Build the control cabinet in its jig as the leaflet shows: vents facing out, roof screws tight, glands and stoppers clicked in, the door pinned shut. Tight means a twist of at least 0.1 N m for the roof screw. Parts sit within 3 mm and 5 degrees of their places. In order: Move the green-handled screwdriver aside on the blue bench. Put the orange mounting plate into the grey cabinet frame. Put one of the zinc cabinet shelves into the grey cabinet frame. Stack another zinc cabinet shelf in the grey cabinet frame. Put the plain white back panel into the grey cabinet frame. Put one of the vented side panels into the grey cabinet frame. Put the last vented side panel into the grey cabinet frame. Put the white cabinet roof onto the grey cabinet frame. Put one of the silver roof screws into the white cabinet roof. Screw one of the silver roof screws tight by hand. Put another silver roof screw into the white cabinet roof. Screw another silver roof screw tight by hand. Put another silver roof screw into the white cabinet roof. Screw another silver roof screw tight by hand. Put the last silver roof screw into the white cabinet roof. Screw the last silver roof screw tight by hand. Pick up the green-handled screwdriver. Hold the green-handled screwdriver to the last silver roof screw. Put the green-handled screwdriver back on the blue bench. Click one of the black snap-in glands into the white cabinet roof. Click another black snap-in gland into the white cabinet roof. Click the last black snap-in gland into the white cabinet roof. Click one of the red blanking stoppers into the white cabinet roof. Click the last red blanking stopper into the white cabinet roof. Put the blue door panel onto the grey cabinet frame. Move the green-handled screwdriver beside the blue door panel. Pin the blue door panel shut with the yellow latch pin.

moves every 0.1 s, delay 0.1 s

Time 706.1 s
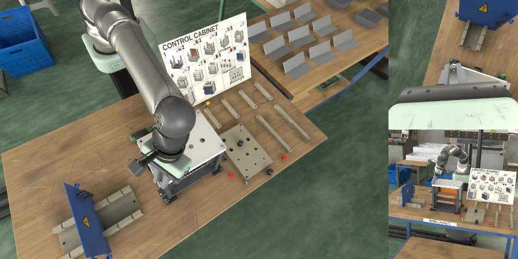C561 R480630280479593469418500557016e446581375

R501499499500486500500
R501499499500474500500
R501498500500467500500
R502499500500463500500
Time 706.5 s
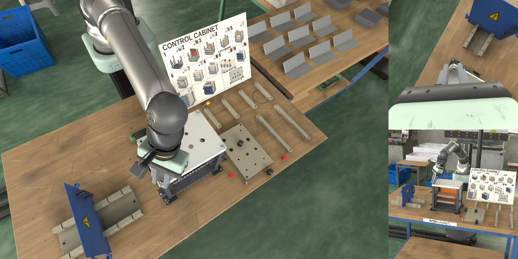C561 R480629280488593464406500533021e443573378

R503499500501460500500e469480498
R502499500501457499500
R501499500500455499500
R502500501500455500500
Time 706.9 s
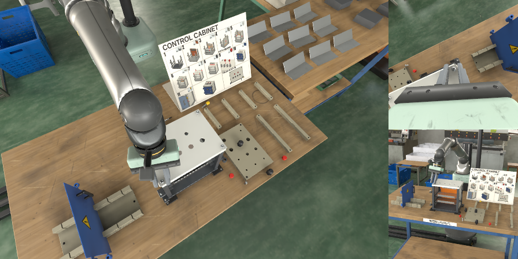C561 R481629280511593465404500471021e430563378

R503500501500456500500
R502501501500456500500
R501500501500458499500
R501501502500461500500
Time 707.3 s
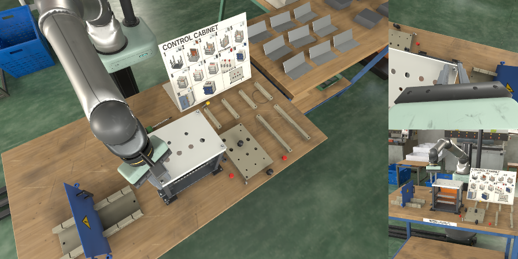C561 R482629280533593481450500413021e418570369

R501502502500464500500
R501502502500469500500
R500501501500482500500
R500501500500494500479
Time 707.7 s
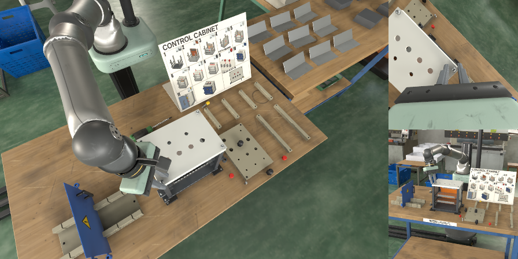C561 R482629281537593496490500401021e421581365

R500500500
hold
hold
R500500500500502500500
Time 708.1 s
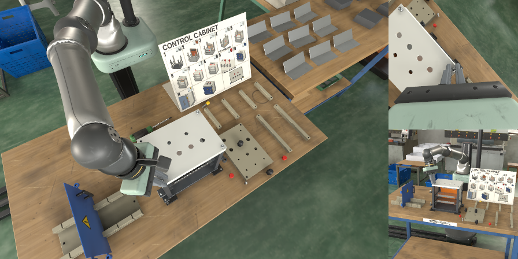C561 R482629281537593497492500400009e423584364

R500500500500510500500
R500501499500519500500
R500501499501524500500
R500501499501527500500
